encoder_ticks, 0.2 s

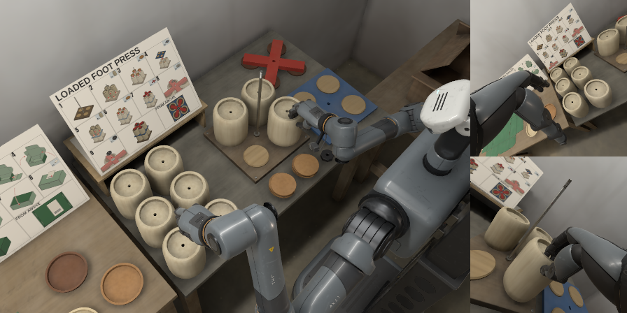R joints 26 33 -60 130 -25 -98 75, 494 -61 177, 44 -9 -89, 88 -16 45, 12, tips 17 30 123, 25 60 124, 6 57 126, -14 42 56. L joints -8 67 66 125 89 -114 14, 336 496 424, 0 0 -100, -100 0 0, 96, tips 17 13 122, 29 -106 123, 6 -107 125, -13 -40 67. Torso joints 574. Base. Camera 0 740 1399, 37 -38 -84, -72 -70 0
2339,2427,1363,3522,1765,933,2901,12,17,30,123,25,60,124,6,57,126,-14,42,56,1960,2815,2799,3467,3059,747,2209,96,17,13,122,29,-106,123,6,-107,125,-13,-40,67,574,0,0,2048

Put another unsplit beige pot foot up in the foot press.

2333,2429,1348,3513,1740,946,2917,0,19,49,117,24,51,121,6,47,121,-13,42,56,1960,2815,2800,3468,3059,747,2209,96,17,13,122,29,-106,123,6,-107,125,-13,-40,67,574,0,0,2048
